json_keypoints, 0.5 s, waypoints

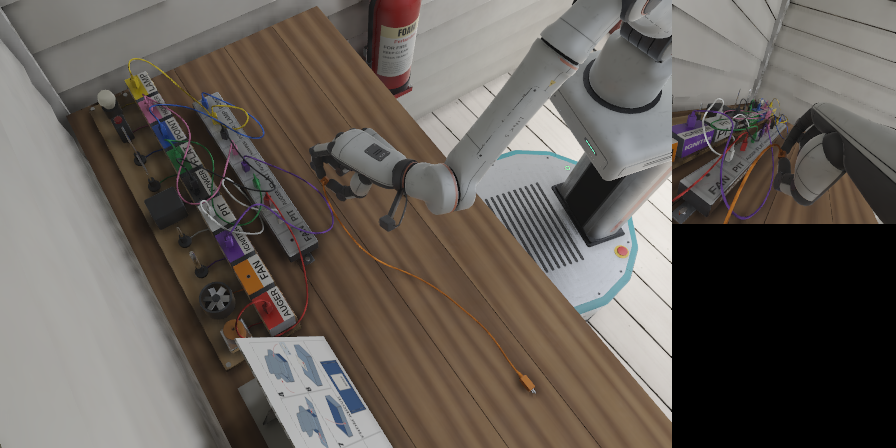R 766 5 111, 42 -31 -85, 33 -82 46, 0, tips 22 51 154, 26 80 157, 9 64 89, -14 61 80, -31 59 72. Base. Camera 947 606 1119, -15 -44 -89, -94 33 0
{"arm": {"points": [715.1, 41.8, 213.7, 762.4, 13.4, 106.8, 769.1, -3.1, 115.9], "thumb": [21.8, 50.9, 154.0], "index": [26.3, 79.8, 157.3], "middle": [9.3, 63.8, 88.7], "ring": [-14.2, 60.8, 79.6], "little": [-31.0, 59.3, 72.5]}, "base": [0.0, 0.0, 0.000]}

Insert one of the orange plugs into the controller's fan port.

{"arm": {"points": [782.2, 84.0, 203.8, 849.6, 68.5, 105.2, 847.1, 48.9, 108.7], "thumb": [27.7, 75.8, 140.0], "index": [31.0, 55.7, 141.7], "middle": [9.2, 63.8, 89.1], "ring": [-14.3, 60.8, 79.2], "little": [-30.4, 59.0, 73.2]}, "base": [0.1, -0.2, 0.000]}
